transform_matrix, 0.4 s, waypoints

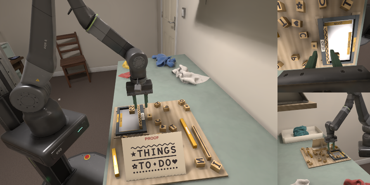R 432 220 93, -1 1 -100, -89 -46 0, 37. Base. Camera 681 -294 519, -38 76 -53, 92 39 -9
matrix: 0.458 -0.889 -0.005 0.432 -0.889 -0.458 0.009 0.220 -0.010 0.001 -1.000 0.093; gripper: 0.037
base: 0.000 0.000 0.000

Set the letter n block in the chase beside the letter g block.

matrix: 0.450 -0.893 0.003 0.530 -0.893 -0.450 0.002 0.189 -0.001 -0.004 -1.000 0.093
